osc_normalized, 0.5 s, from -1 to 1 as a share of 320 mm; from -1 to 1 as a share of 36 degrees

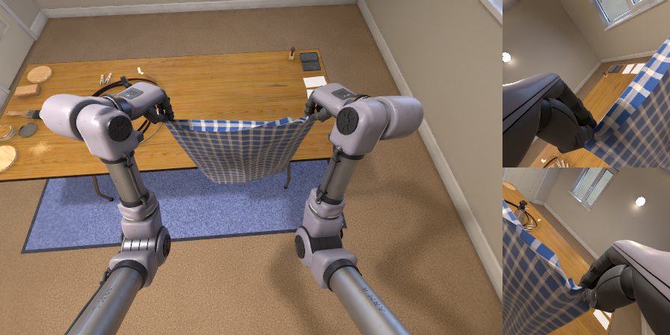R 574 -161 454, 23 11 -97, 88 41 25, 0, tips 10 46 123, 21 54 126, 5 55 128, -11 47 122, -28 48 110. L 575 227 456, 24 -11 -97, -88 41 -26, 0, tips 12 -39 123, 20 -48 125, 5 -51 127, -11 -47 121, -28 -49 110. Base. Head 0 66. Camera 219 1 910, 41 0 -91, 0 -100 0

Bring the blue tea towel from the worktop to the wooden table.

[0.000, 0.000, 0.000, 0.000, 0.000, 0.000, 1.00, 0.000, 0.000, 0.000, 0.000, 0.000, 0.000, 0.000, 0.000, 0.000, 0.000, 0.000, 0.000, 0.000, 0.000, 0.000, 0.000, 0.000, 0.000, 0.000, 0.000, 0.000, 1.00, 0.000, 0.000, 0.000, 0.000, 0.000, 0.000, 0.000, 0.000, 0.000, 0.000, 0.000, 0.000, 0.000, 0.000, 0.000, -0.041, 0.141, 0.140, 0.000, 0.000]
